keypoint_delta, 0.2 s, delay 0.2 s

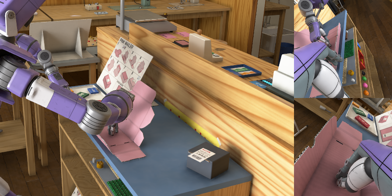R -133 850 1704, -3 100 -2, -38 1 93, 0, tips 13 39 124, 21 47 125, 4 50 125, -12 51 122. L -384 789 1872, 8 99 -7, -70 10 71, 96, tips 16 12 123, 21 -106 124, 4 -107 125, -13 -107 121. Base. Camera 1670, 1 37 93, 100 -3 0

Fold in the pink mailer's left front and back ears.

R507513496502500496498500505t504523491i499490495m501494498r500500500 L500500500t500500500i500500500m500500500r500500500 B500500500
